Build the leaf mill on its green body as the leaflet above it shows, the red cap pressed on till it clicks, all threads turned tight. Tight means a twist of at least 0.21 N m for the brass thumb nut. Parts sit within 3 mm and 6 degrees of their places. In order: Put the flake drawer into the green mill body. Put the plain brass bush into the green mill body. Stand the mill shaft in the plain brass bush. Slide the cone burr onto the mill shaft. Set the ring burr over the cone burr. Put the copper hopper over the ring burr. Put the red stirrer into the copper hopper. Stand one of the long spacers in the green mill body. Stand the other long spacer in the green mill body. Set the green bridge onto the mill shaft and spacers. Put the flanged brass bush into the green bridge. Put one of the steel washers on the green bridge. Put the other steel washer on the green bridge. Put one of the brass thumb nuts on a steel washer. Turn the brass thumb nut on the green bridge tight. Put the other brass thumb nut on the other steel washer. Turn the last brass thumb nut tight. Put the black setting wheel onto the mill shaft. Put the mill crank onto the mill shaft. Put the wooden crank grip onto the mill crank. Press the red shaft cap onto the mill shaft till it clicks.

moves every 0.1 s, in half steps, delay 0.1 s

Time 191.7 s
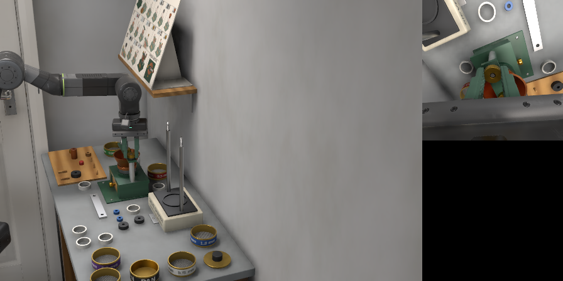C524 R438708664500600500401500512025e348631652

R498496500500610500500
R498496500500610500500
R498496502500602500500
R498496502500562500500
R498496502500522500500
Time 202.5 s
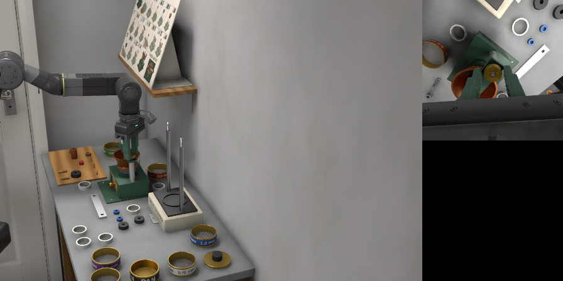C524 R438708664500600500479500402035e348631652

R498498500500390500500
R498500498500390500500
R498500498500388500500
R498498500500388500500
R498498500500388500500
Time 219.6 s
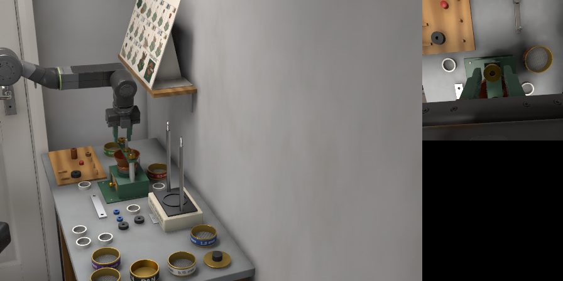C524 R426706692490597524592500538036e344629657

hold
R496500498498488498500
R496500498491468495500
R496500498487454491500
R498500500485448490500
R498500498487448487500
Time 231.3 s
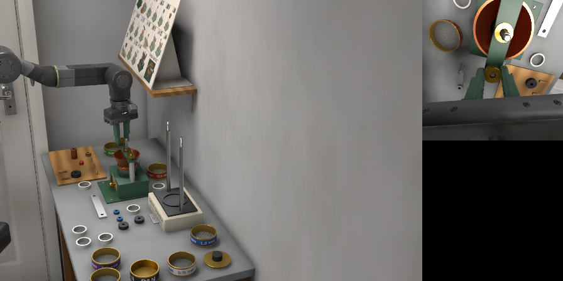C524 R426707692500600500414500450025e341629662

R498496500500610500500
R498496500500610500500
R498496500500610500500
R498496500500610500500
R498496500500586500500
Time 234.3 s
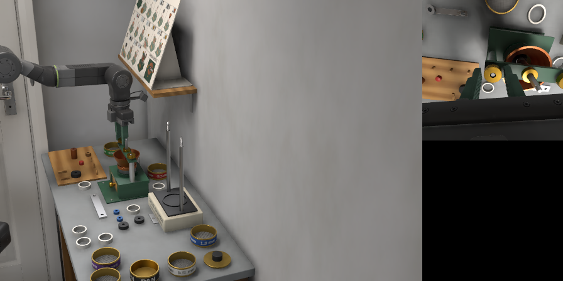C524 R426707692500600500573500432035e341629662

R498498500500390500500
R498498500500390500500
R498498498500390500500
R498498498500390500500
R498500498500390498500
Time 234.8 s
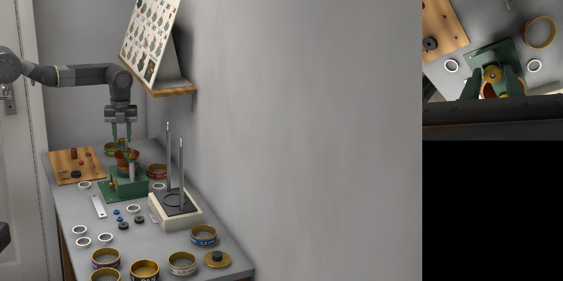C524 R426707692499600500598501520035e341629662

R498500498500390498500
R498498500500390500500
R498498500500390500500
R498498498500398500500
R498498498500438500500
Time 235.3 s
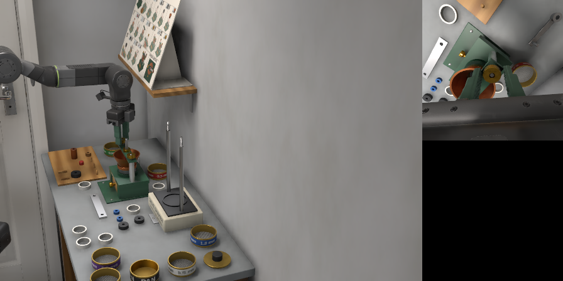C524 R426708692500600500531500595035e341629662

R498498500500478500500
hold
hold
R498498498500502500495
hold
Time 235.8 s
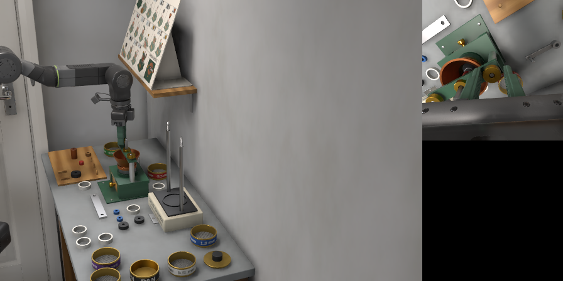C524 R426707692500600500503500600035e341629662

hold
hold
hold
R498498498500500500495
hold
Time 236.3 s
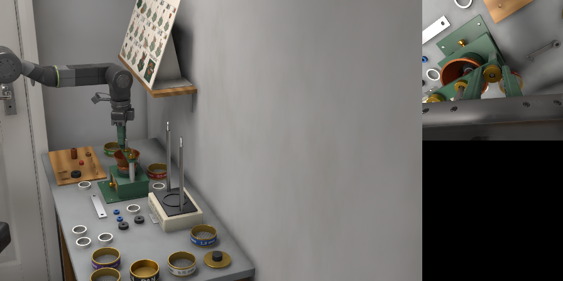C524 R426707692500600500503500600030e341629662

R498498500502500500495
hold
R498498500500500500495
R498498500500508500500
R498498500500546500504
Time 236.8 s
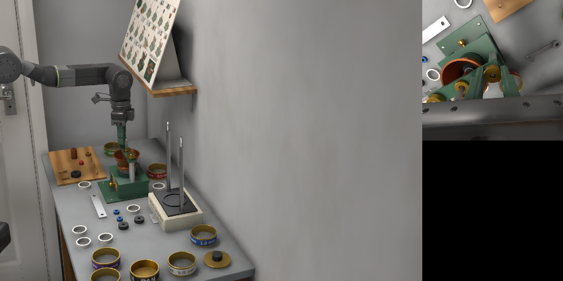C524 R426707692499600500503500600026e341629662

R498498500500588500500
R498498500500606498500
R498498500500610500500
R498498500500610500500
R498498500500610500500
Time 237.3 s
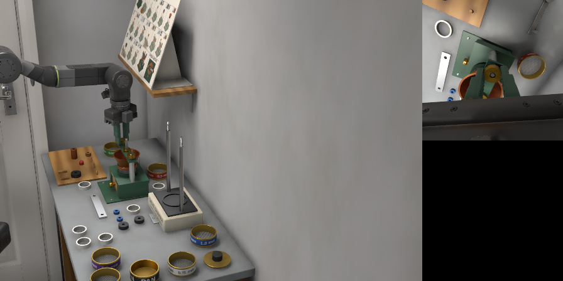C524 R426707692499600500572500569025e341629662

R498498500500610500500
R498498500500610500500
R498498500500610500500
R498498500500610500500
R498498500500610500500
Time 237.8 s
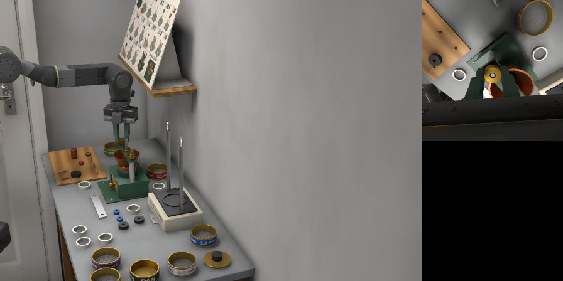C524 R426707692500600500592500461025e341629662

R498498500500610500500
R498498500500610500500
R498498500500610500500
R498498500500610500500
R498498500500610500500
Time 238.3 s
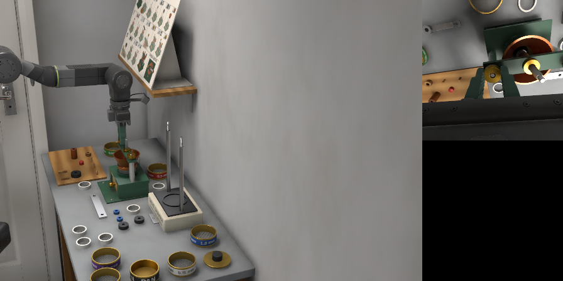C524 R426708692500600500522500403025e341629662

R498498500500610500500
R498498500500610500500
R498498500500610500500
R498498500500610500500
R498498500500612500500
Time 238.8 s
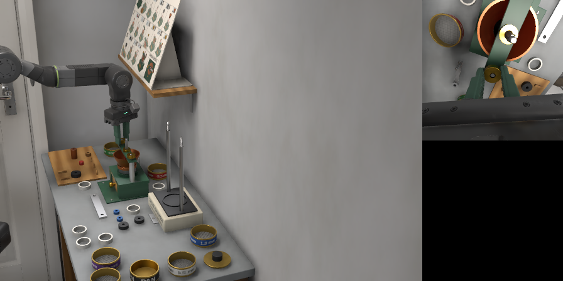C524 R426708692500600500419500441025e341629662

R498498500500612500500
R498498500500610500500
R498498500500610500500
R498498500500610500500
R498496500500602500500
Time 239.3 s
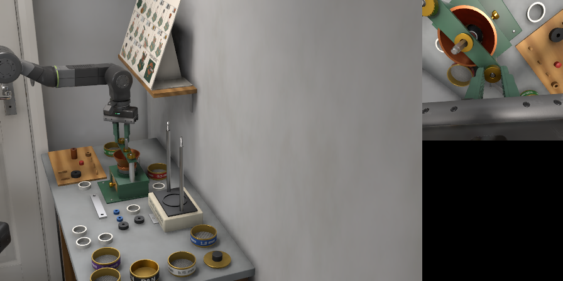C524 R426708692500600500409500542025e341629662

R498496500500562500500
R498496500500522500500
hold
hold
R498496500500498500510
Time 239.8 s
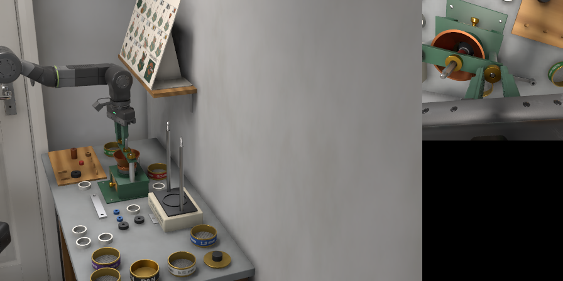C524 R426708692500600500432500573025e341629662

hold
hold
hold
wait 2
R498500498500492500500
R498500498500454500500
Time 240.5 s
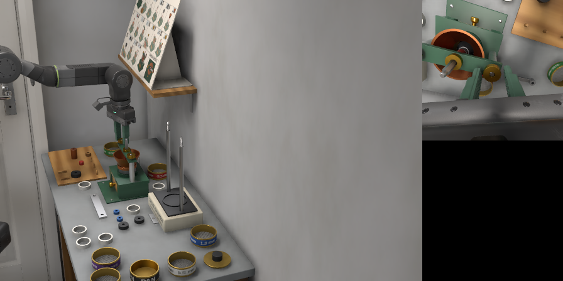C524 R426707692500600500431500572035e341629662

R498498498500412500500
R498498498500392500500
R498498500500390500500
R498500500500390500500
R498500498500390500500
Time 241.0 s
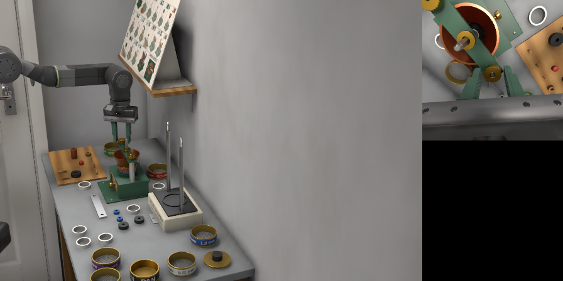C524 R426707692500600500400500494035e341629662

R498498498500390500500
R498498500500390500500
R498498500500390500500
R498498498500390500500
R498498498500390500500
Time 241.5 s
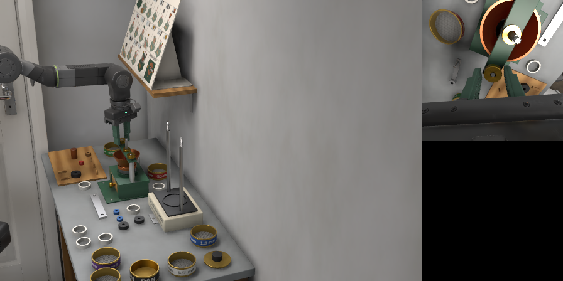C524 R426708692500600500457500410035e341629662

R498498500500390500500
R498498500500390500500
R498498498500390500500
R498498498500390500500
R498500500500390500500
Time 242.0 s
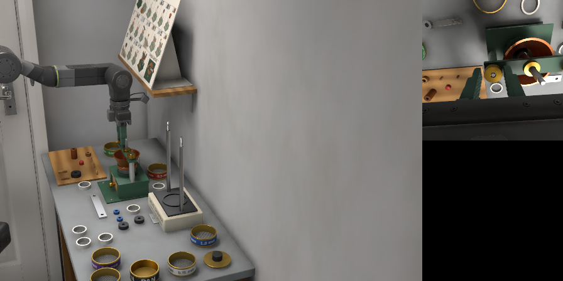C524 R426708692500600500557500418035e341629662

R498500500500390500500
R498498498500390500500
R498498498500390500500
R498498498500390500500
R498498500500390500500
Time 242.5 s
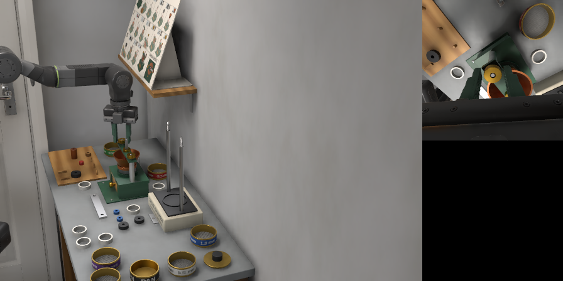C524 R426708692500600500600500499035e341629662

R498498500500390500500
R498500498500390500500
R498500498500390500500
R498498498500390500500
R498498500502398500500
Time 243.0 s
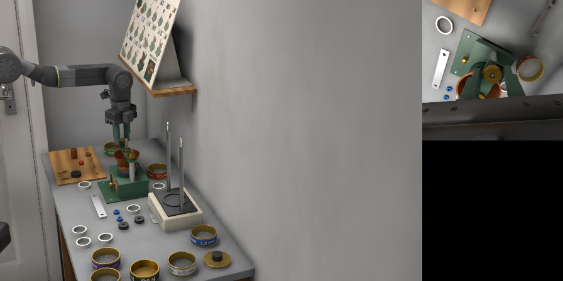C524 R426708692499600500541501591035e341629662

R498498500502438500500
R498498498500478498500
hold
hold
R498498500500502500495
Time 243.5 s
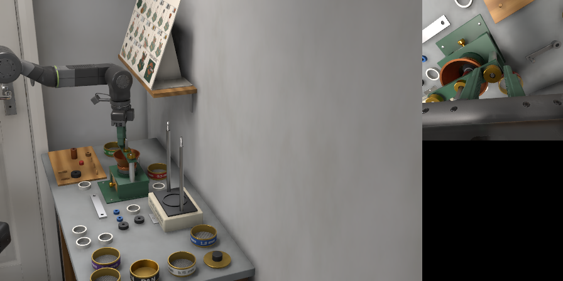C524 R426708692500600500502500600035e341629662

hold
hold
hold
R498498498500500500495
hold
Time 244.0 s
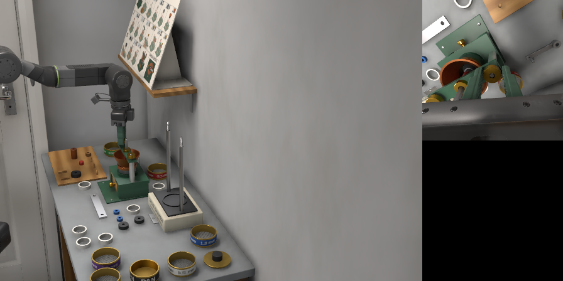C524 R426708692500600500503500600030e341629662

R498498500500500500495
hold
R498498500500508500495
R498498500500546500500
R498498500502588500500
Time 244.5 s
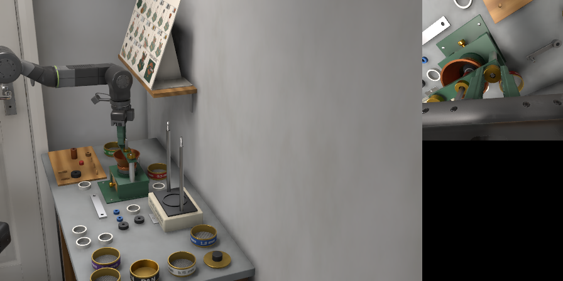C524 R426708692500600500511500599026e341629662

R498498500500606500504
R498498500500610500500
R498498500500610500500
R498498500500610500500
R498498498500610500500
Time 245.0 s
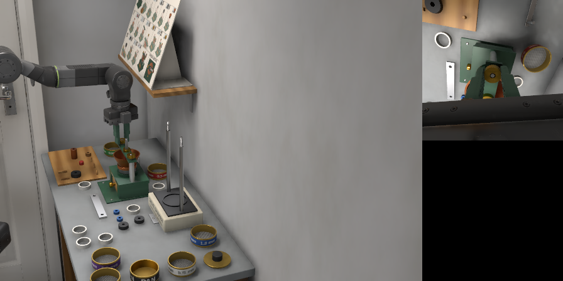C524 R426708692500600500585500553025e341629662

R498498498500610500500
R498498498500610500500
R498498498500610500500
R498498498500610500500
R498498500500610500500
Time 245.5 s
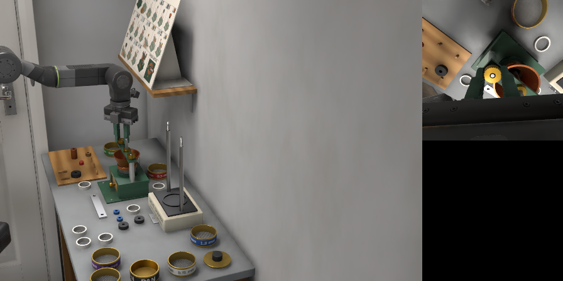C524 R426708692500600500582500443025e341629662

R496498500500610500500
R496498500500610500500
R496498500500610500500
R496498500500610500500
R496498500500610500500
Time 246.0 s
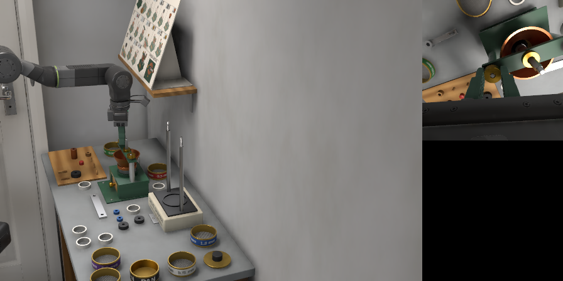C524 R426708692500600500491500400025e341629662

R496498500500610500500
R496498500500610500500
R496498500500610500500
R496498500500610500500
R498498500500612500500
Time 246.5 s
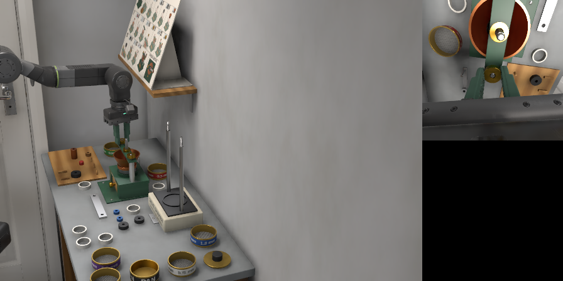C524 R426708692500600500414500450025e341629662

R498498500500610500500
R498498500500610500500
R498496500500610500500
R498496500500602500500
R498496500500564500500
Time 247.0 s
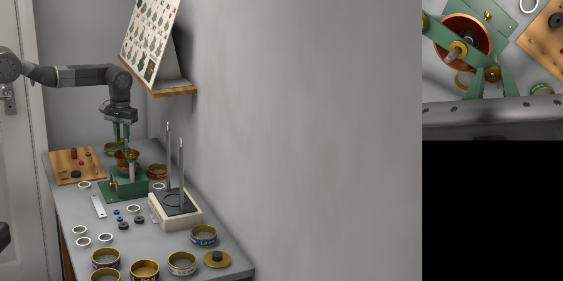C524 R426708692500600500419500559025e341629662

hold
hold
hold
R498496500500500500510
hold
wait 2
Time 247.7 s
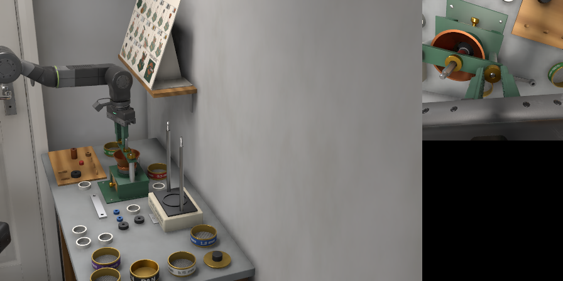C524 R426708692500600500432500573027e341629662

hold
hold
R498500498500474500500
R498500498500430500500
R498500500500400500500
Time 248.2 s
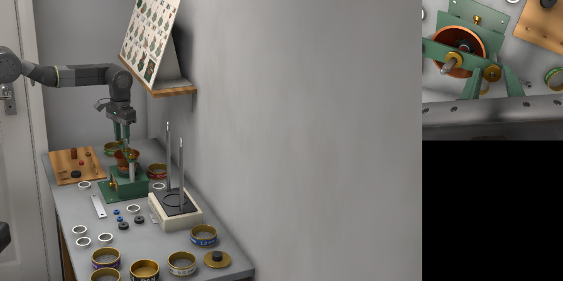C524 R426708692500600500415500553035e341629662

R498498500500390500500
R498498498500388500500
R498498498500388500500
R498498498500388500500
R498498500500388500500
